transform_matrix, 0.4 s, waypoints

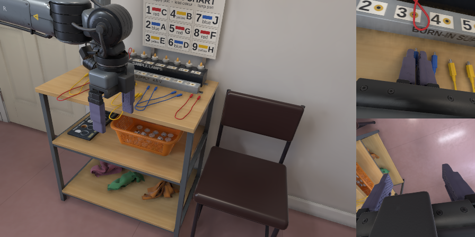R 524 -106 233, 0 0 -100, 0 -100 0, 94. L 71 455 24, -12 79 -60, 99 14 -1, 10. Base. Camera 869 -522 564, -34 78 -52, 89 45 9
right matrix: 1.000 0.000 0.000 0.524 0.000 -1.000 -0.002 -0.106 0.000 0.002 -1.000 0.233; gripper: 0.094
left matrix: -0.075 0.990 -0.117 0.071 0.591 0.138 0.795 0.455 0.803 -0.009 -0.596 0.024; gripper: 0.010
base: 0.000 0.000 0.000

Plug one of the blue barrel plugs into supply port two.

right matrix: 1.000 0.000 0.000 0.524 0.000 -1.000 -0.001 -0.105 0.000 0.001 -1.000 0.233
left matrix: 0.289 0.934 -0.210 0.058 0.700 -0.057 0.712 0.465 0.653 -0.352 -0.670 0.070; gripper: 0.000
